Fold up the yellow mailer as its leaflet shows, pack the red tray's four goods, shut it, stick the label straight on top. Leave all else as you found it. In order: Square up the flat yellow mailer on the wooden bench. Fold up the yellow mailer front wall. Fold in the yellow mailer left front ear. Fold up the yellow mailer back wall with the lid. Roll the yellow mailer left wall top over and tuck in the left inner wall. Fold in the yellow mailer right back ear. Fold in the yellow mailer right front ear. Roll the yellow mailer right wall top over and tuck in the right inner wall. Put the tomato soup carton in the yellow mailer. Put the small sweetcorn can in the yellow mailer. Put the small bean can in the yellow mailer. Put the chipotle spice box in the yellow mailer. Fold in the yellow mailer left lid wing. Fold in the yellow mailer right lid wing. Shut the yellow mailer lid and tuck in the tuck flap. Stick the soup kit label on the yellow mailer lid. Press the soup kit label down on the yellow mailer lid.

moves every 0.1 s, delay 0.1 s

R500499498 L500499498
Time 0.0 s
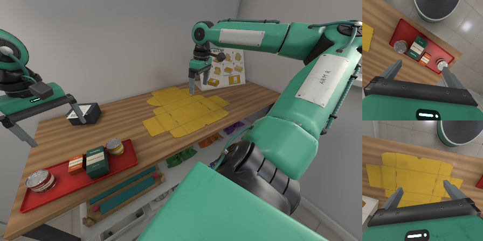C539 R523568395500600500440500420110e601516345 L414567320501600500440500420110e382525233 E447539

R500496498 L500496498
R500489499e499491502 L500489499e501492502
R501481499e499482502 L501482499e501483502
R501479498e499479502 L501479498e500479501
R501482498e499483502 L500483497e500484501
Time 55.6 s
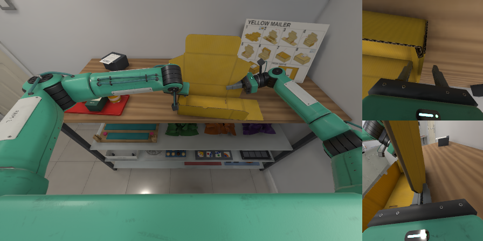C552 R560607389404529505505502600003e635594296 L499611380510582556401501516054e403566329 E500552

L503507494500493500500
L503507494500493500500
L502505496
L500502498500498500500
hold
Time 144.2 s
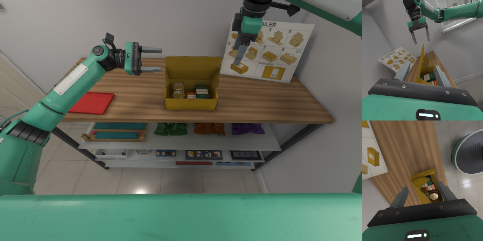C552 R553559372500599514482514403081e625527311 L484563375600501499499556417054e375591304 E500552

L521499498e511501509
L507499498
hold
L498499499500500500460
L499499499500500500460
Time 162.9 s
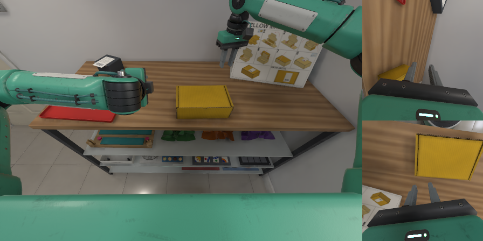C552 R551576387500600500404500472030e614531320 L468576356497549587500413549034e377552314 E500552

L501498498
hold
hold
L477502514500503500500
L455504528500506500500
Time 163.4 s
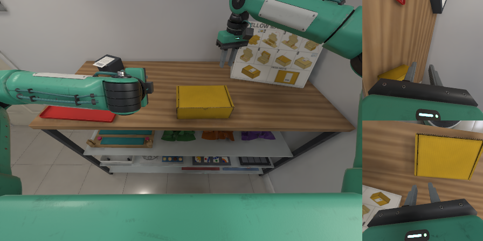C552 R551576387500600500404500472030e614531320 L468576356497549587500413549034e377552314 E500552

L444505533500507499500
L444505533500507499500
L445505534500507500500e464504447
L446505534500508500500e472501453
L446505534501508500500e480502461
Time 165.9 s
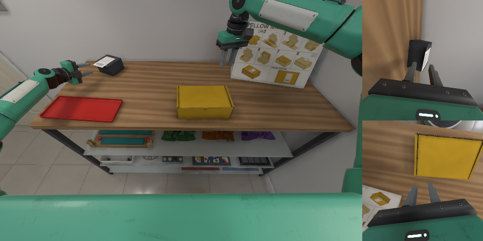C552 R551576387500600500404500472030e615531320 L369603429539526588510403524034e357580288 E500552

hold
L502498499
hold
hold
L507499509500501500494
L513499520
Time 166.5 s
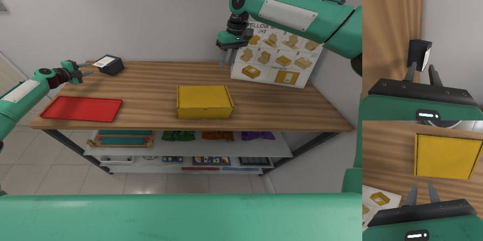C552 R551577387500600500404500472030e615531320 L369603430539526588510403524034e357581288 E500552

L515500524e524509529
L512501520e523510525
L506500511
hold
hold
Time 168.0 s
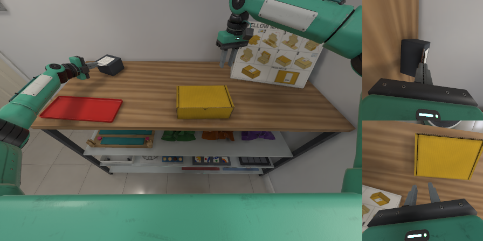C552 R551576387500600500404500472030e615531320 L374602440540524588510403522000e367584299 E500552

L498490490e495500494
L496475481e485493484
L494461473
L495455473
L497459476
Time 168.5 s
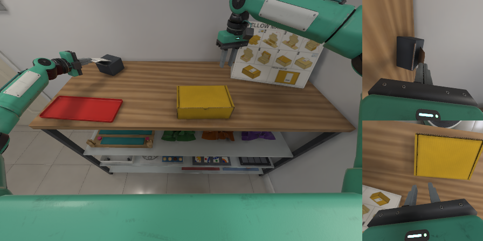C552 R551576387500600500404500472030e615531320 L373591432539526588510403523000e360580292 E500552

L499474486500500500500
L501491495
hold
hold
hold
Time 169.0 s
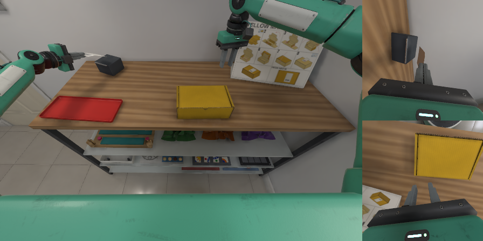C552 R551577387500600500404500472030e615531320 L372582427539526588510403524000e354575285 E500552

hold
L501497498
L500497497
hold
hold
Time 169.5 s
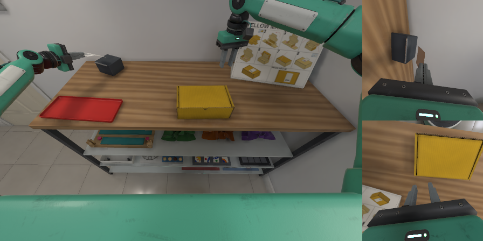C552 R551576387500600500404500472030e615531320 L371582427539526588510403524000e354575285 E500552

hold
B498497500
B491488500
B481476500
B475468500
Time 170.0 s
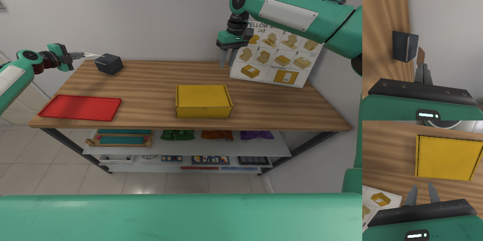C552 R552577386501600499404501472030e615531320 L372583427540526588510403524000e354574285 E500552

B475469500
B481476500
hold
hold
hold
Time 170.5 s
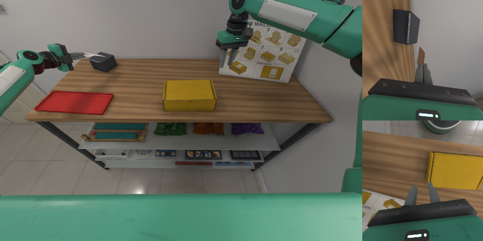C552 R551576388500600500404500472030e613531321 L371581428539526588511403523000e353575286 E500552

hold
hold
hold
hold
hold
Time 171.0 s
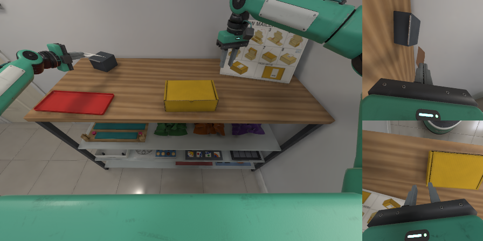C552 R552576387500600500404500472030e615531320 L371582427539526588510403523000e354575285 E500552

hold
hold
L524498489500498500500
L545499482500496500500
L547498481501496500500
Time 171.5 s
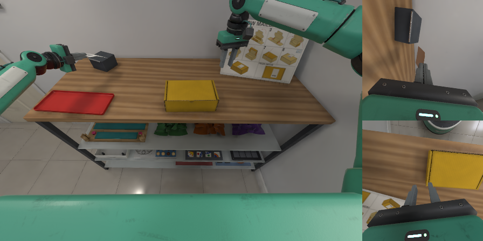C552 R552576387500600500404500472030e615531320 L378582424538526589510403524000e353574283 E500552

L537498485500497500500e494479494
L532500488500497500500
L531499488500497500500
L532499487e501508500
L532499487499498500500e504522503
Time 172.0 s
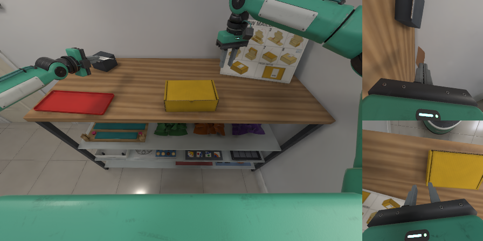C552 R551576387500600500404500472030e615531320 L397582417532526591509403524000e349564279 E500552

L531500488500497500500
L538499486501497500500
L548499481500496500500e511529509
L555498479500495500500e515531514
L555498479501495500500e518528518
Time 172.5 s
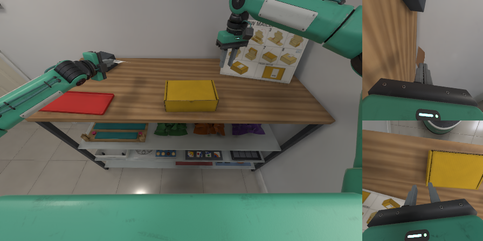C552 R551577387500600500404500472030e615531320 L418583409527526593507404525000e352577280 E500552

L555499479501495500500e521525522
L555499478500495500500
L556499478500495500500
L555499478500495500500
L555499478500495500500
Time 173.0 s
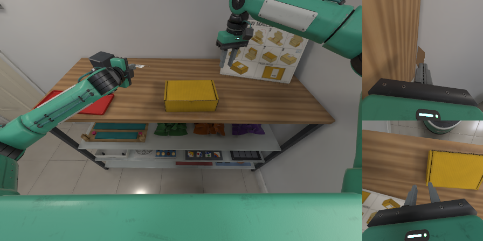C552 R551577387500600500404500472030e615531320 L448583398518526595504403526000e363590291 E500552

L555499479500495500500
L555500479501495501500
L555499478501495501500e549515532
L555499478500495500500e552512530
L555499478500495500500e557511528
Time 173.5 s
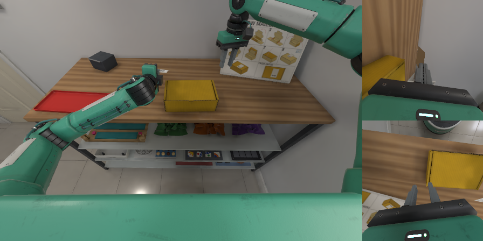C552 R551576387500600500404500472030e614531320 L477583387509526596503403526000e386601308 E500552

L555500478500495500500e559508525
L554500478500495500500e561507521
L554500478500496500500e562506516
L554499478500496500500e563504512
L538498484500497500500e545500507
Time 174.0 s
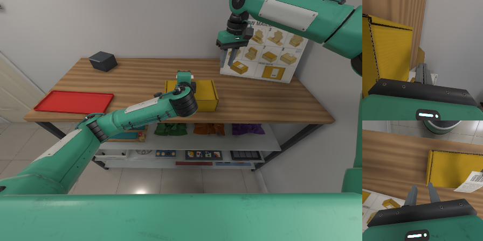C552 R551576387500600500404500472030e614531320 L507583375500526597500403526000e418605321 E500552

L515499492e518499503
hold
hold
hold
hold
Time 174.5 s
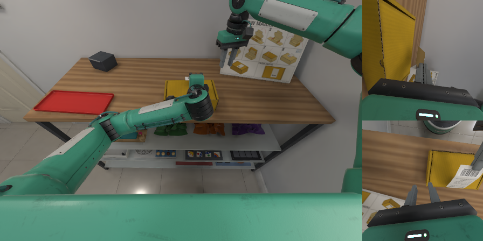C552 R551576387500600500404500472030e614531320 L514583373498526596500404526000e430605323 E500552

hold
L498501500
hold
hold
hold
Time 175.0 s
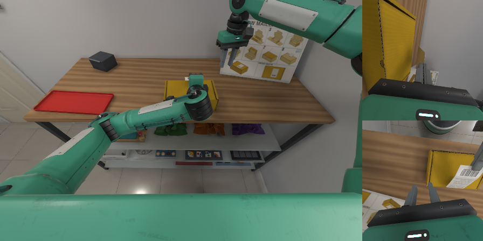C552 R551576387500600500404500472030e614531320 L514584373498526596500404526000e429605323 E500552

R483502502500504500500 L499508499
R466505505500509500500 L499518499
R458507506500510500500 L498520499
R460508505500510500500e469500515 L498516498
R462509504501510500500 L500513496
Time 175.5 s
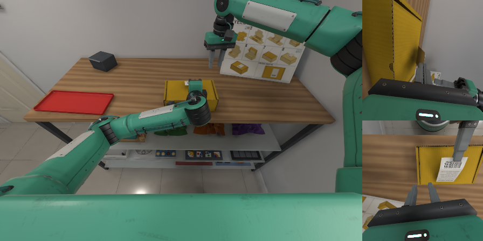C552 R538579389500600499401500484030e606532325 L514591373498526596500404526000e428608320 E500552

R463510504501510500500 L500511495
R467515503500507500500 L500510495
R473521502500504500500 L500510495
R478528500 L500510495
R483531499501501501500e487515507 L500509495
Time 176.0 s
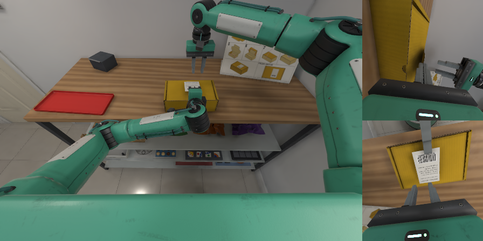C552 R521588392501600500400500497030e592535331 L514597371498526596500403526000e427612318 E500552

R490532499e494515504 L500505496
R496528498e498516503 L500501498
R500520498e498512503
R501511499 L500499499500499500510
R500504499 L499498499500499500508
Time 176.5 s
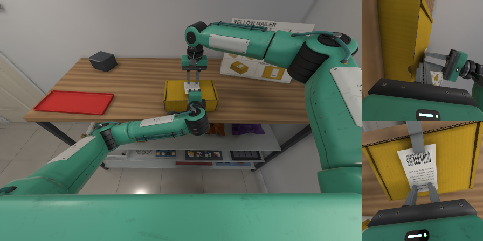C552 R517603392500600500400500498030e589541333 L514599370498526596500404526002e426613317 E500552

L499497498
L499497494500500500504
L500497489
L501498480
L501500474501500500496
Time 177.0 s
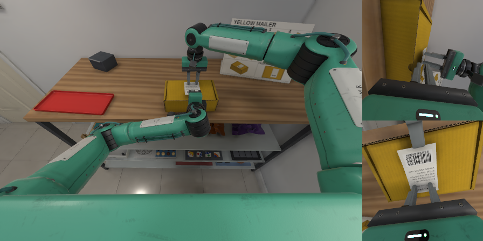C552 R517603392500600500400500498030e589542333 L514599367497526596500404526011e427614317 E500552

R500500499 L500512476e499508494
L499524483500500500490e495510491
L499526495e493510491
L500519504e494506494
L500510505e496503498
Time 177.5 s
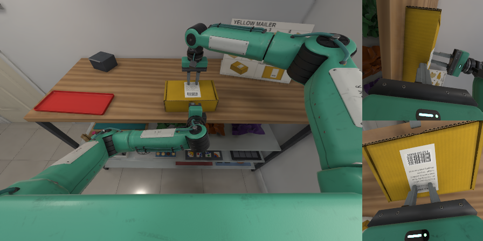C552 R517604392500600501400500498030e589542333 L514608359498526597500403526000e427618313 E500552

L500503502
hold
hold
R500500498
R500501492
R500502486
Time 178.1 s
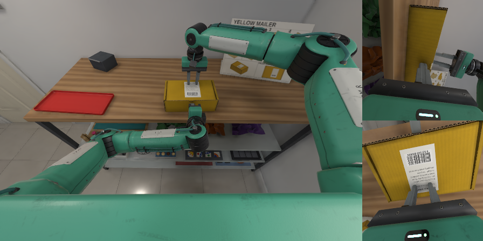C552 R517603392500600501400500498030e589542333 L514609360498526597500403526000e426619313 E500552

R500502482
R500502482
R500502482
R500503482
R500503482
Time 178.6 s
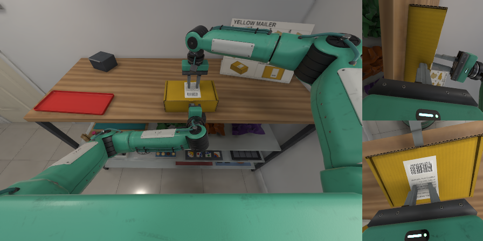C552 R518604384500600501400500498030e594542332 L514609360498526597500403526000e426619313 E500552

R500502482
R500502482
R500503482
R500503482
R500503481
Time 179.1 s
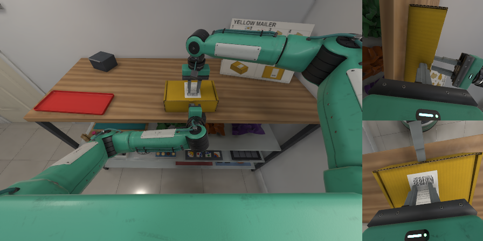C552 R518604376500600501400500498030e598541330 L514609360498526597500403526000e426619313 E500552

R500503482
R501502485
R500502490
hold
hold
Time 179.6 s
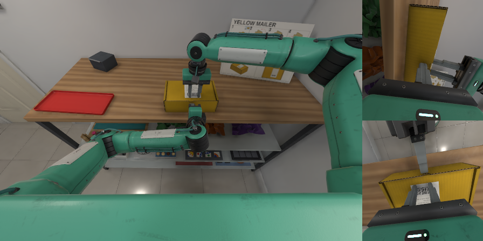C552 R518604369500600501400500498030e601541329 L514609360498526597500403526000e426619313 E500552

hold
hold
R500489498 L498492493
R501476498499500500504 L494484485
R505469500 L480475484
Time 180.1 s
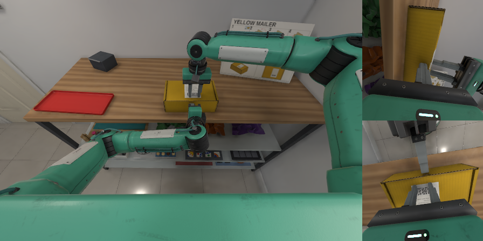C552 R518602368500600500400500498030e601541329 L513607358498526596500403526000e426619313 E500552

R512472500500500500518 L464469488
R522478502e516490491 L457468491e466486502
R532482503500500500515e522492488 L458469493498500500529
R538484503e526497486 L459472495493500500500
R540484502500500500515e526498485 L460477497489499500540
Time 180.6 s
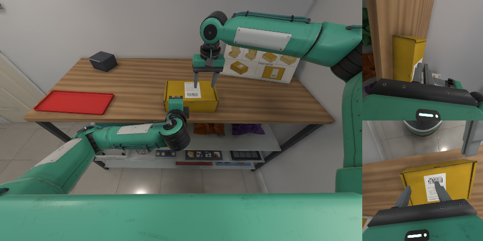C552 R530589369500600500400500498064e609535324 L494592353498529596500404529017e413614314 E500552

R540485502e525497484 L461480499487499500528
R540484503499500500516 L463481500486499500537
R540484503 L464482500486500500500e473476503
R539485502500500500515 L464483500486500499534e462461504
R539485502 L463482500486499499500e460457501
